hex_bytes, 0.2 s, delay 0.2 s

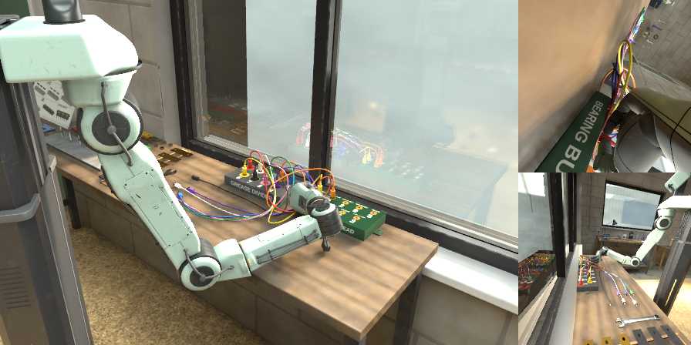R 177 687 1252, 50 21 84, -86 1 51, 0, tips 22 42 128, 24 70 130, 8 53 80, -14 50 71. Base. Camera 742, 0 44 90, 100 0 0

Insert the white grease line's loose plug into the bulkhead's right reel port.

800800800800800800E637FA8157FC7FC7EB8037F380280E8007FD80E800800800
